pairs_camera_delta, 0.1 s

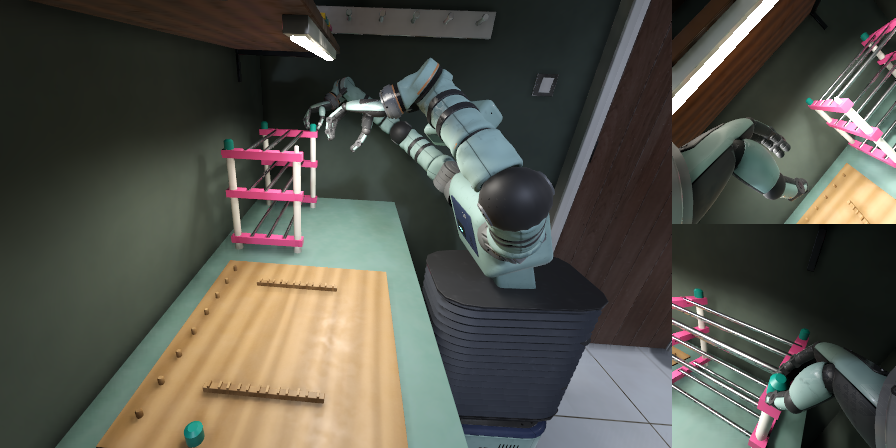R -86 -375 1210, -13 99 -10, -99 -13 -1, 21, tips 13 25 105, 18 57 107, 3 60 107. L 15 -183 689, -45 77 46, 87 50 1, 40, tips 13 -11 105, 17 -64 105, 4 -65 106. Base. Camera 512, 4 -90 -42

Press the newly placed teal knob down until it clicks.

R: position x=-1 y=+1 z=+0 rotation rx=+0.0 ry=+0.1 rz=-0.3 grip=-15 thumb thumb_x=-2 thumb_y=+3 thumb_z=-1 index index_x=+0 index_y=-2 index_z=-1 middle middle_x=+0 middle_y=-1 middle_z=+0 | L: position x=-1 y=+0 z=+0 rotation rx=+0.0 ry=+0.1 rz=-0.1 grip=+1 thumb thumb_x=+0 thumb_y=+1 thumb_z=+0 index index_x=+0 index_y=-1 index_z=+1 middle middle_x=+0 middle_y=+0 middle_z=+0 | base forward=+0 left=+0 turn_left=+0.0
